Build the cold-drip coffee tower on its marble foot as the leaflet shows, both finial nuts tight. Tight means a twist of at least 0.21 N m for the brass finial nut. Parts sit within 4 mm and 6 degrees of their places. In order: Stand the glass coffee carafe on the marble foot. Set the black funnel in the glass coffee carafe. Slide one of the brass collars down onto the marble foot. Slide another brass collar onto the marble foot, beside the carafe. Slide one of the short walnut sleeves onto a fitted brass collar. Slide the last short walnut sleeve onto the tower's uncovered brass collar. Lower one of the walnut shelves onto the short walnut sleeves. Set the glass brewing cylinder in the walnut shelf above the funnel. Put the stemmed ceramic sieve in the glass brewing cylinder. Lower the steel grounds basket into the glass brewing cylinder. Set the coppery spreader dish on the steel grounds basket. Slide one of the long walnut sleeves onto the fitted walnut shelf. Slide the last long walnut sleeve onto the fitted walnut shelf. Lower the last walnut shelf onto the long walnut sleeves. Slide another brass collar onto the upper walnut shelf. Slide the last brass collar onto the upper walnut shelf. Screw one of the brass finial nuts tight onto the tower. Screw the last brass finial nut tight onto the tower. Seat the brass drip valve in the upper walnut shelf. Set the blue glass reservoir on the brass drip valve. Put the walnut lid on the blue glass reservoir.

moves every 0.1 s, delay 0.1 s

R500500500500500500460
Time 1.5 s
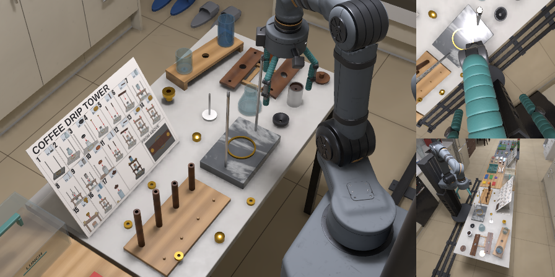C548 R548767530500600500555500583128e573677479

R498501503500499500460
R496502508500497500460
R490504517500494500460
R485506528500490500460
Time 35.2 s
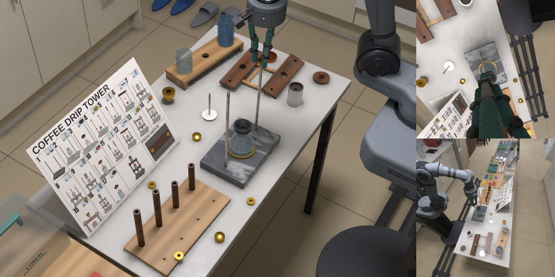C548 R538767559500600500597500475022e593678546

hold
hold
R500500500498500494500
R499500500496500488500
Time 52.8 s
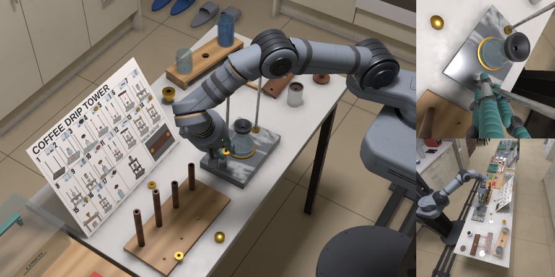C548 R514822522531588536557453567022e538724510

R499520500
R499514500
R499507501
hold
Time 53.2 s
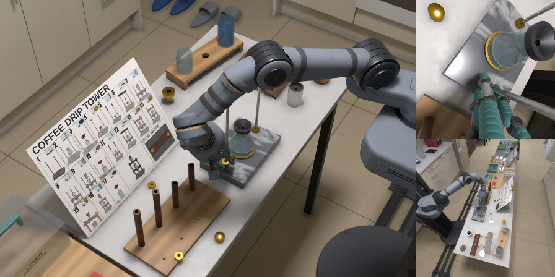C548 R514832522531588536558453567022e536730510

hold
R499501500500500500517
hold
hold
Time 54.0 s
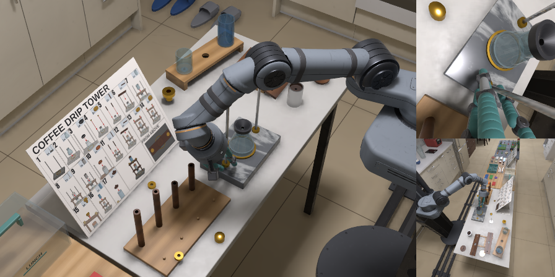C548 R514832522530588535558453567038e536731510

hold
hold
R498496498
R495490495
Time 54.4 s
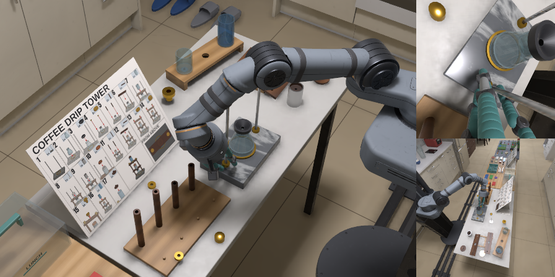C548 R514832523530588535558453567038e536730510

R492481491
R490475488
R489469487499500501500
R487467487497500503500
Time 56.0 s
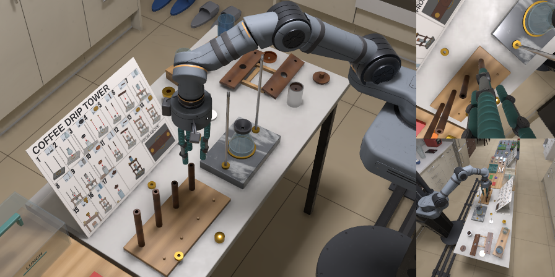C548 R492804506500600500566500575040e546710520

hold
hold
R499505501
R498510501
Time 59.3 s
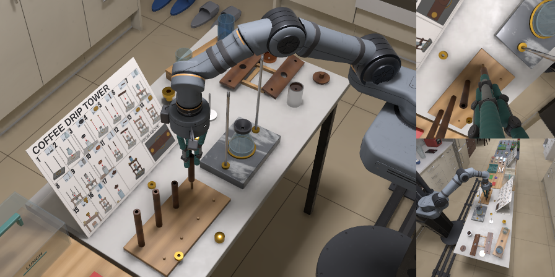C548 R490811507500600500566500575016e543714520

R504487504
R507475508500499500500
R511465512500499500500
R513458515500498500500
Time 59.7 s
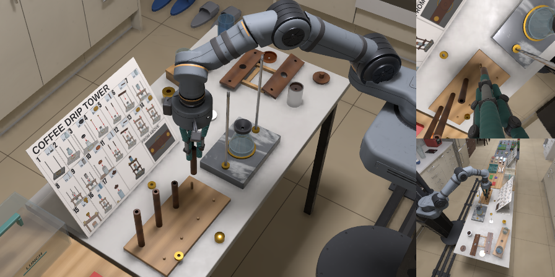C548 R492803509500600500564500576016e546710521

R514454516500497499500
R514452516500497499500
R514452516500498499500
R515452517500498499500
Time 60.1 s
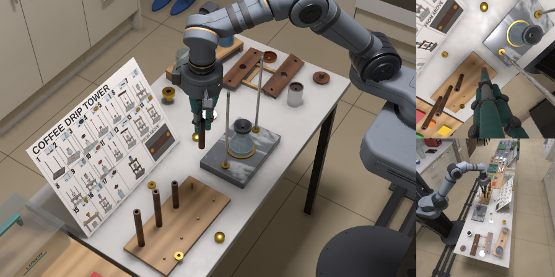C548 R498783516499600500561501579016e555699527

R514452516500498499500
R514452516500498499500
R514453516500498499500
R514452516501497499500
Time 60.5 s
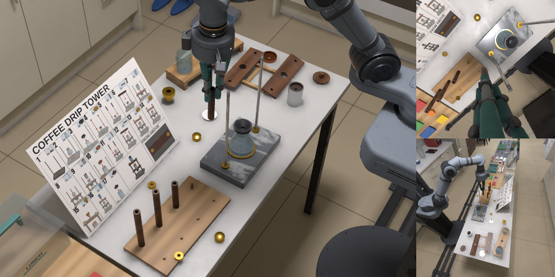C548 R504762523499600499559501581016e563690531

R514453515501497499500
R513457514
R511462513500498498500
R508473510
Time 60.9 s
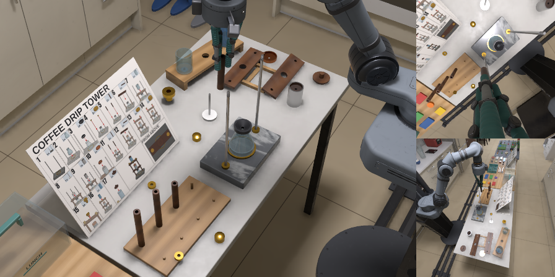C548 R510742530499600499556501583016e567686532

R504485505
R502494502501500499500
hold
hold
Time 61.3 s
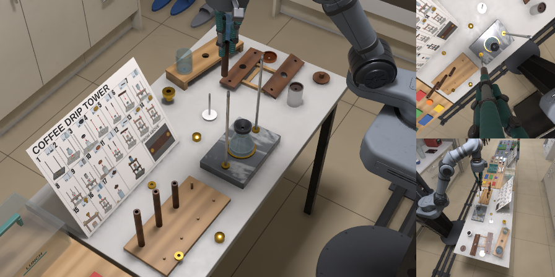C548 R512736532500600500555500583016e566687532

R500500500
hold
R501501498
R502502494
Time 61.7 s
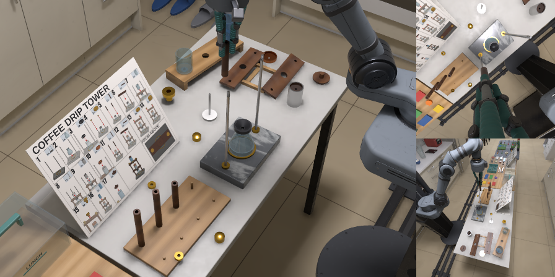C548 R512736532500600500555500583016e565687532

R503504489
R504507483
R504507482500500499500
R503505486
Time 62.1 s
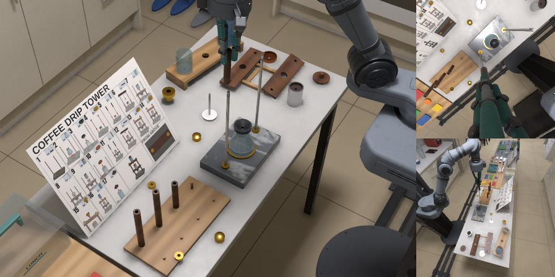C548 R513738526501600500555500583016e568685530

R502505491
R501506497
R500506500
R500506501
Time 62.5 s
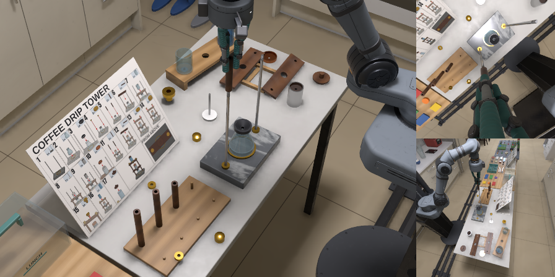C548 R514741523501600500555499583016e569685529

R500507500
R500507500
R500507500
R500507500
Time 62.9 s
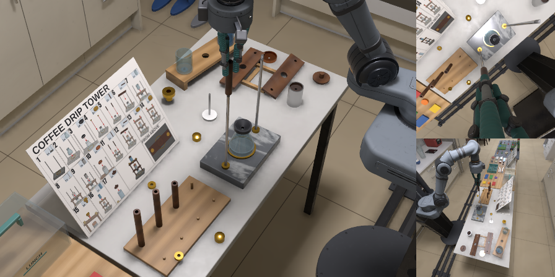C548 R514744523501600500555499583016e570685530

R500506500500504500500e502501505
R500505500500512500500
R500504501500517500500
R500503500499519500500
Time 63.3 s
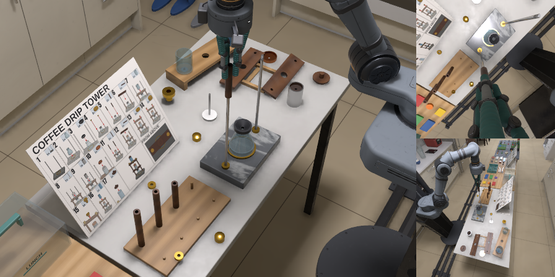C548 R514746524501600500565499576016e570685531

R500505500
R500504500500495500500
R500503500500484500500
R500503500500481501500
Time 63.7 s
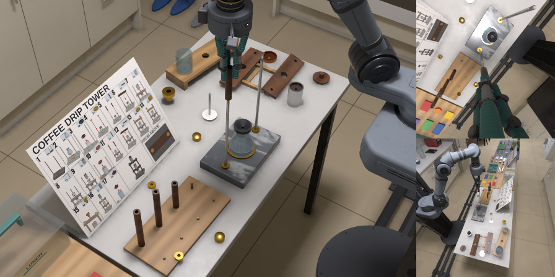C548 R514748523501600499569500573016e571685531

R500502500500485501500
R500501500500493500500
R500500500
hold
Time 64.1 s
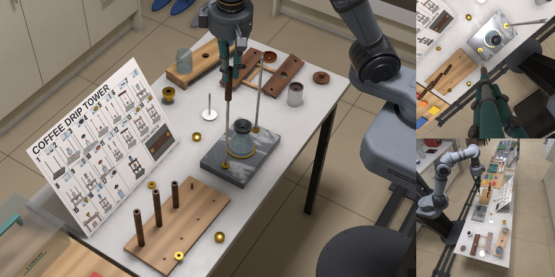C548 R514749524501600500555500583016e571685532

hold
R500506500
R500514500
R500524500
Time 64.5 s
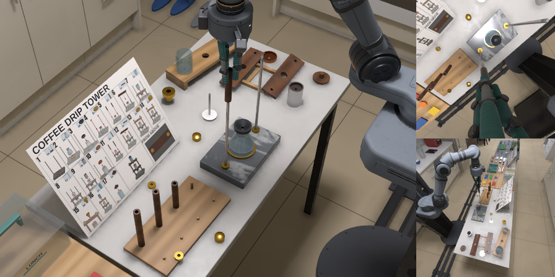C548 R514750523501600500555500583016e571685532

R500532500
R500536500
R500536499500500500500
R500531499504500498500
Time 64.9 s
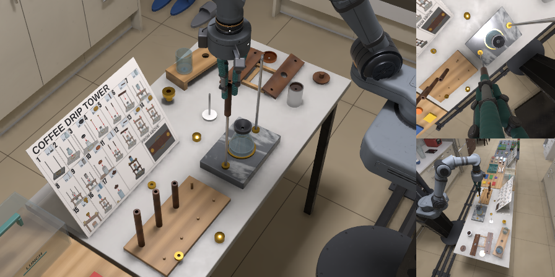C548 R514765523502600500555499583016e571685533

R500525500509500495500
R499523499512500492500
R499524499514500490500
R499526499515500489505
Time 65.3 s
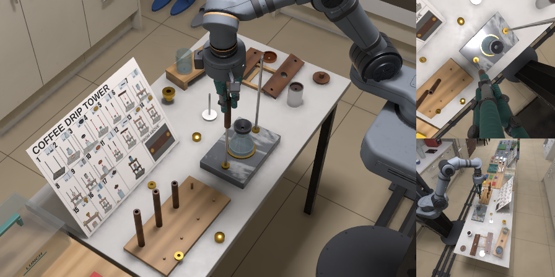C548 R514775523509599513555484582018e565689528

R498526499516499489500
R498525498516499489500
R498525498514500490500
R498525499509500494500
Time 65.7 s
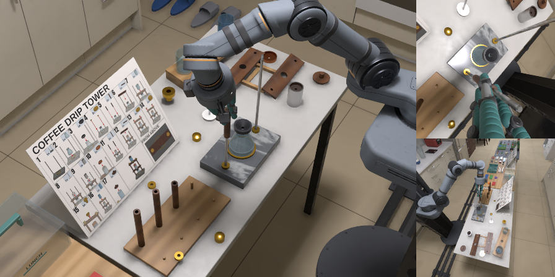C548 R514785522524591534550459576020e552699516

R499525500504499498490
R499529500
R499535500
R499537500
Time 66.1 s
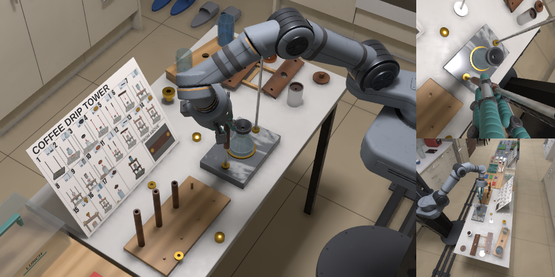C548 R514798522527588539548452574020e546708510

R499534500
R499527500
R499519500499500501500
R499513500
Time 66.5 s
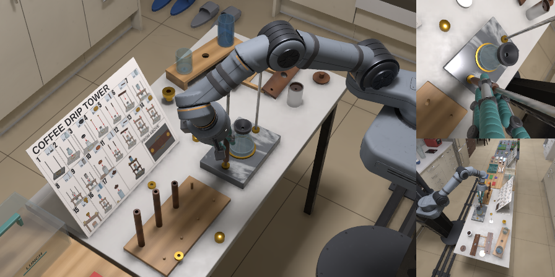C548 R514811522528588539548452574020e542715509

R499510500
R499506500
hold
hold
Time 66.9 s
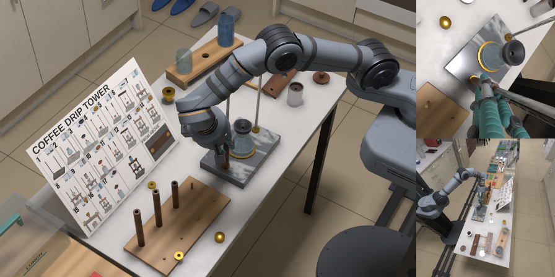C548 R514815522527588539548453574019e541718509

R499500500500500500518
hold
hold
hold
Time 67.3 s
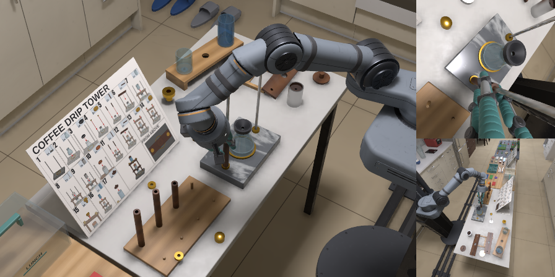C548 R513815522527588539548453574032e541718509

hold
hold
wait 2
R498496497
R495492492
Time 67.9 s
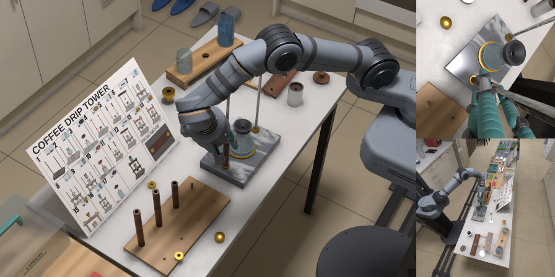C548 R513815522527588539548453574038e541718509

R491486487
R489482484
R488476482
R487473482500500501500
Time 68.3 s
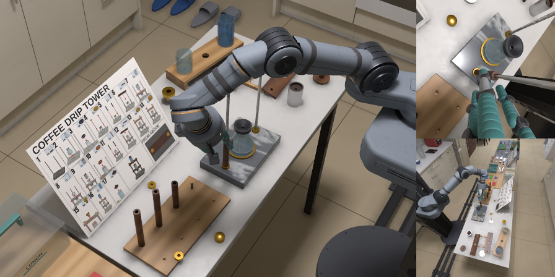C548 R509808516527588539548453574038e540717506

R483478481497500503500
R479486480494500504503
R474496479490500507500
R470504477487500509500
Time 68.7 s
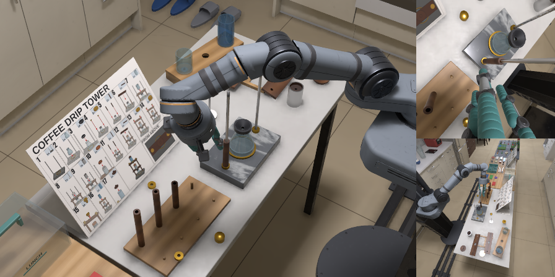C548 R501800508523592533550460577040e539717501

R468507477485500510500e495509510
R467507476485500510500e497510511
R468506477486500510500e497508509
R471505479487500510500e497506509
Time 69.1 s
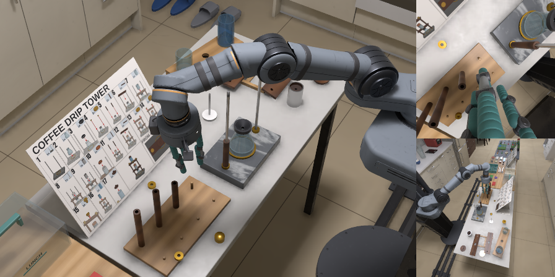C548 R488802497510599513554484583041e537720504

R479503484490500508500e499504509
R487502491493500505500
R493501496
hold
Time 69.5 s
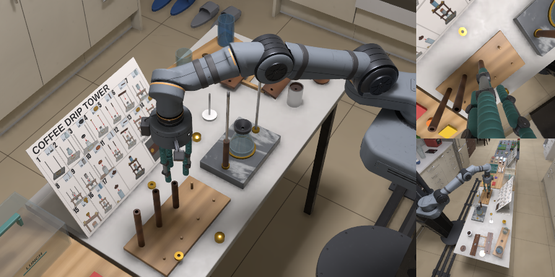C548 R480804492501600500555499583041e536723507

hold
hold
R500507501
R500515500
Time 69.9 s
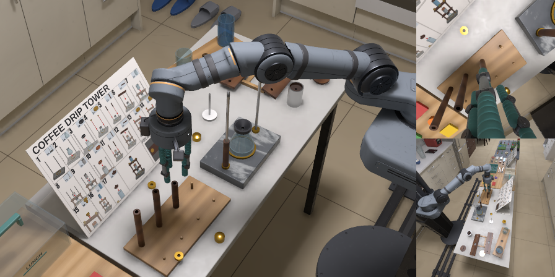C548 R480804491500600500555500584041e536723507

R500521500
R499524500500500501500
R499524500
R500522500
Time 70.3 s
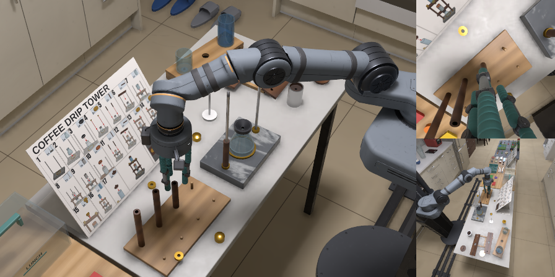C548 R480813491500600500555500584041e535727507

R500519500
R500515500
R499508500
R500503500
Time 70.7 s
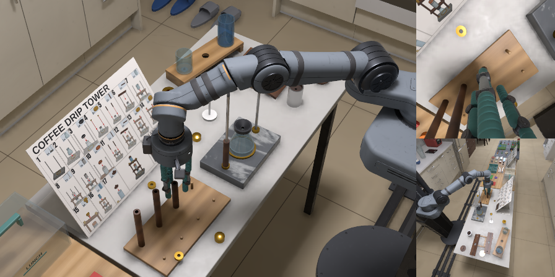C548 R480821492500600500555500584041e535731507

hold
R500499500500500500474
hold
hold
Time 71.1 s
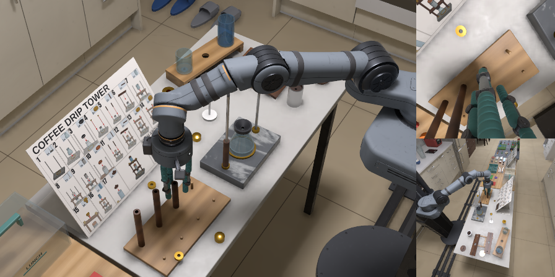C548 R480821491500600500555500584039e535731507

hold
hold
hold
hold
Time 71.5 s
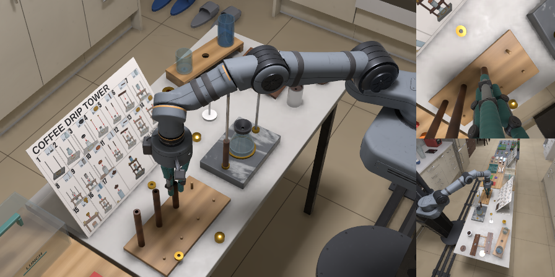C548 R480821491500600500555500584017e535731507

R500496500
R500490500500500500497
R500483501
R501479501
R500482500
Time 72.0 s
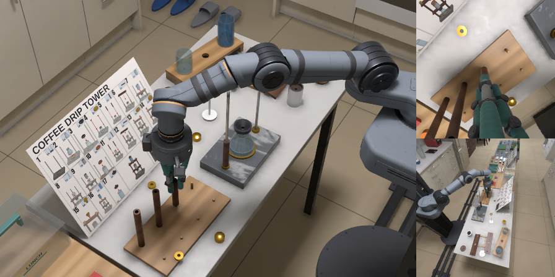C548 R480817492500600500555500583016e535729508

R500488499
R500494499
hold
hold
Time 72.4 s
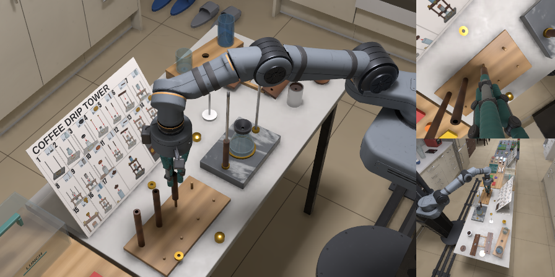C548 R480811491500600500555500584016e536726507

R502496504500501500500
R505491509500502500500
R510483517500504500500
R514476524500506499500
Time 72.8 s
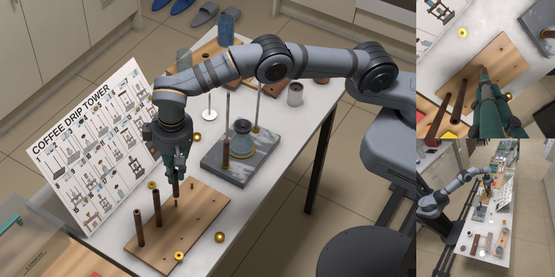C548 R481809493499600500556500583016e537724509

R517469529500508499500
R519466532500509499500
R520465534500509499500
R520465534500509499500
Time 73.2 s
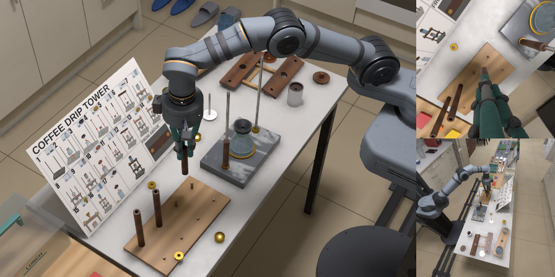C548 R487797505499600500565500576016e544711519

R520465534500509499500
R520466534500509499500
R520466534500509499500
R520465534500509499500
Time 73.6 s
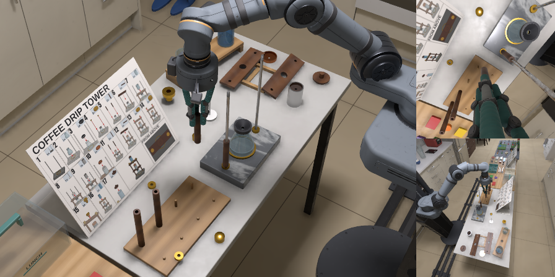C548 R496781520499600500575501566016e554699530

R520465534500509499500
R520465534500509499500
R521466534500509498500
R522466534501509498500e517491516
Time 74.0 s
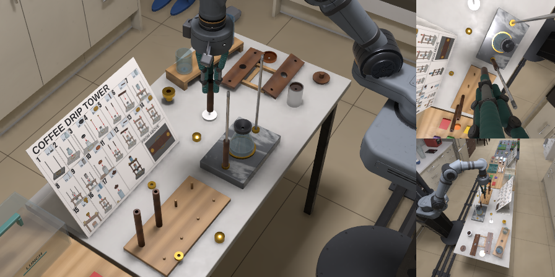C548 R504766535499600499583502556016e564691538

R524468532501509499500e520491516
R527469532500509499500
R532471530500510499500
R535473528500511499500
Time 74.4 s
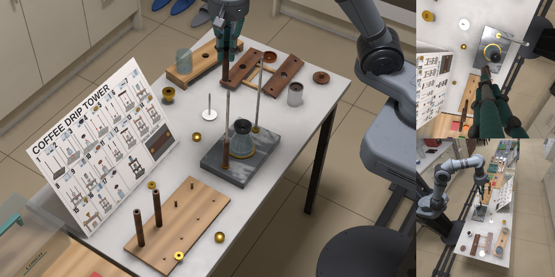C548 R515752549499600500590501544016e574686546

R538476526500510499500
R540479524500510498500
R538482522500509498500
R533485517500508499500
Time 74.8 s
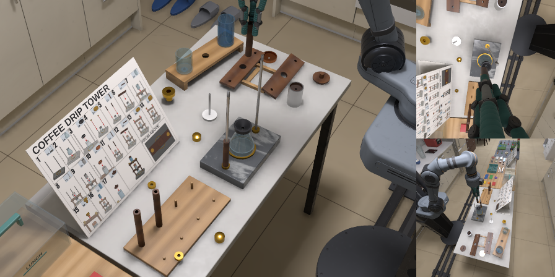C548 R531741561499600499596501529016e588680550

R525490512501506499500
R515494507500504499500
R506497503
hold
